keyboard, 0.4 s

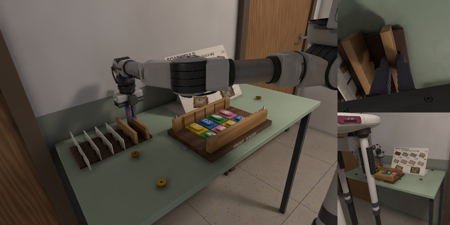R -184 390 772, 0 100 1, 80 -1 60, 11. Base. Camera 445, -3 44 90, 100 7 0

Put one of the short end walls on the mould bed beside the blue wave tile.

> d19 r62 w2 x11
